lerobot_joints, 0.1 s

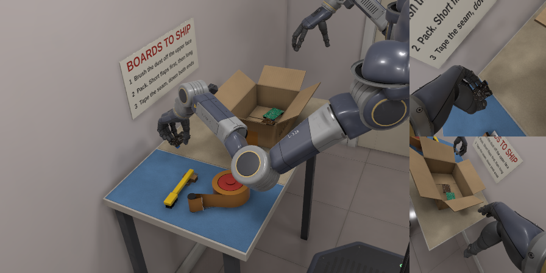R joints 85 64 -51 100 86 -98 -30, 402 -395 216, 0 0 -100, 82 57 0, 96, tips 15 -12 123, 21 106 124, 4 106 125, -13 107 122, -28 104 102. L joints 28 61 -61 67 42 -65 13, 661 152 84, 2 0 -100, -97 26 -2, 39, tips 15 -16 124, 21 -70 126, 4 -71 125, -12 -66 122, -27 -67 109. Torso joints 555. Base. Camera 14 971 788, 46 -69 -57, -86 -50 -9
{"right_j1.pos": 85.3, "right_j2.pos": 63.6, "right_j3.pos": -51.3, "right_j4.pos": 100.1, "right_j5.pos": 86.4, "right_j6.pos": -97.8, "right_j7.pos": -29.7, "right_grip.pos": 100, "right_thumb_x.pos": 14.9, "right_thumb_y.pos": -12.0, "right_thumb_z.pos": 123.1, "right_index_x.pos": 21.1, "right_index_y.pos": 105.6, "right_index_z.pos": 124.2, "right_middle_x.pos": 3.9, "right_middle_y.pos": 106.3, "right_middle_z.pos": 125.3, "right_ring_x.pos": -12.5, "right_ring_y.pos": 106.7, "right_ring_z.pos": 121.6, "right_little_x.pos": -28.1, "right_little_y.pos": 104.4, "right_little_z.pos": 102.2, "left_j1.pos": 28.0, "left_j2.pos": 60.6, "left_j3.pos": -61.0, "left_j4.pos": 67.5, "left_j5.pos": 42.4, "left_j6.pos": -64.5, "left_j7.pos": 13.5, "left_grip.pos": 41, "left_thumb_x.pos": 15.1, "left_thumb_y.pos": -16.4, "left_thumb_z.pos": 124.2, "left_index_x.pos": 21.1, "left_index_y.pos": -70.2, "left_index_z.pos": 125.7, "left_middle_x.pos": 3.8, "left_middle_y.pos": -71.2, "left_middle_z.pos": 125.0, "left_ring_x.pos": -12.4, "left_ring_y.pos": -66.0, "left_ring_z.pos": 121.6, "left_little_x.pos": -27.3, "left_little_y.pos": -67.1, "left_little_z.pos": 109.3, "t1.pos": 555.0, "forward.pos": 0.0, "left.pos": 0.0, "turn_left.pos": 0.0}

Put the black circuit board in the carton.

{"right_j1.pos": 85.3, "right_j2.pos": 63.6, "right_j3.pos": -51.3, "right_j4.pos": 100.1, "right_j5.pos": 86.5, "right_j6.pos": -97.8, "right_j7.pos": -29.7, "right_grip.pos": 100, "right_thumb_x.pos": 14.9, "right_thumb_y.pos": -12.0, "right_thumb_z.pos": 123.1, "right_index_x.pos": 21.1, "right_index_y.pos": 105.6, "right_index_z.pos": 124.2, "right_middle_x.pos": 3.9, "right_middle_y.pos": 106.3, "right_middle_z.pos": 125.3, "right_ring_x.pos": -12.6, "right_ring_y.pos": 106.7, "right_ring_z.pos": 121.6, "right_little_x.pos": -28.2, "right_little_y.pos": 104.3, "right_little_z.pos": 102.2, "left_j1.pos": 27.7, "left_j2.pos": 63.4, "left_j3.pos": -59.3, "left_j4.pos": 73.4, "left_j5.pos": 42.7, "left_j6.pos": -71.7, "left_j7.pos": 17.1, "left_grip.pos": 26, "left_thumb_x.pos": 15.2, "left_thumb_y.pos": -20.0, "left_thumb_z.pos": 123.9, "left_index_x.pos": 21.0, "left_index_y.pos": -68.8, "left_index_z.pos": 125.1, "left_middle_x.pos": 3.9, "left_middle_y.pos": -70.9, "left_middle_z.pos": 124.8, "left_ring_x.pos": -12.4, "left_ring_y.pos": -64.9, "left_ring_z.pos": 121.1, "left_little_x.pos": -27.2, "left_little_y.pos": -66.9, "left_little_z.pos": 109.3, "t1.pos": 554.9, "forward.pos": 0.1, "left.pos": 0.0, "turn_left.pos": 0.0}
